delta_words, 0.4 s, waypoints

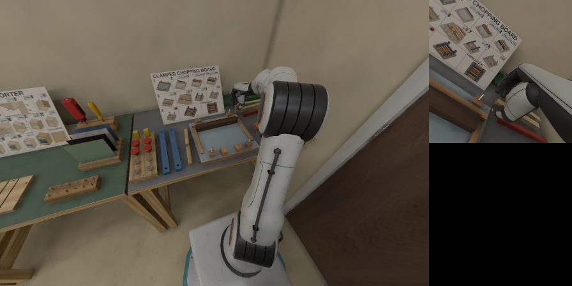R 135 491 781, -8 97 21, -34 -23 91, 32, tips 22 40 176, 33 94 178, 9 93 177, -14 57 93, -30 55 84. Base. Head -19 47. Camera 595, 0 73 68, 100 0 0

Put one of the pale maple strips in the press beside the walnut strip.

R right 72 down 10 away 63 tipnear 1 tipright 1 close 10t501512498i500494499m500493499r500500499l500500500 B500500499
